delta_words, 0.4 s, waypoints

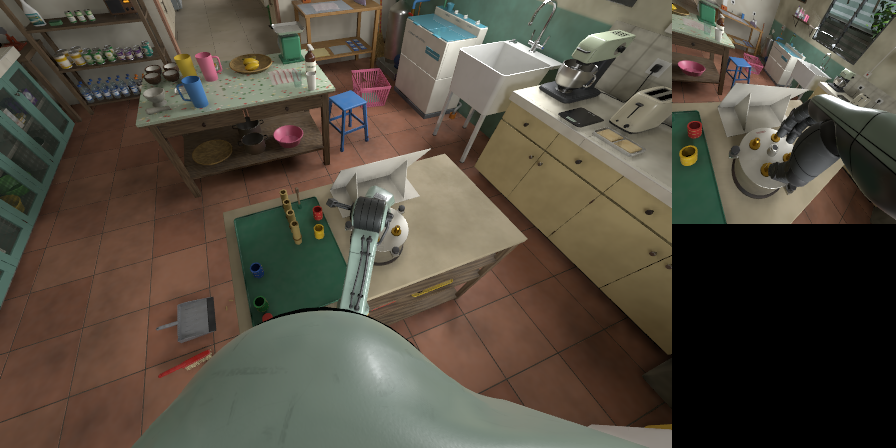R 99 633 498, -7 98 20, 49 -14 86, 47, tips 19 23 149, 31 89 150, 8 90 150, -13 48 79. Base. Head -9 54. Camera 1743, 0 81 59, 100 0 0

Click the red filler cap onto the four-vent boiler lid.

R left 71 down 49 near 47 tipnear 3 cw 4 tipright 1 open 8t500496500i500504500m500504500r500500500 B500500500 E500500
